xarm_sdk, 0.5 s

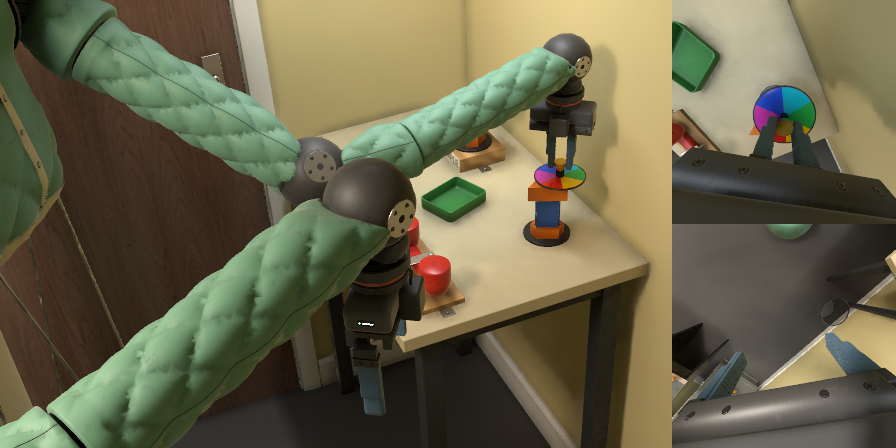R 743 -218 386, 0 0 -100, 0 100 0, 110. L 896 575 156, -1 0 -100, 99 -14 -1, 22. Base. Camera 937 -899 1072, -26 78 -57, 96 24 -11
right.set_servo_cartesian([743.5, -218.4, 386.4, 179.9, -0.1, -180.0])
right.set_gripper_position(850)
left.set_servo_cartesian([896.0, 575.3, 156.2, -179.3, 0.1, 82.1])
left.set_gripper_position(169)
base.move(0.0, 0.0, 0.0)

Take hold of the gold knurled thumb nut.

right.set_servo_cartesian([743.4, -218.5, 386.4, 180.0, -0.1, -180.0])
left.set_servo_cartesian([895.9, 575.1, 155.9, -179.8, -0.2, 92.8])
left.set_gripper_position(285)
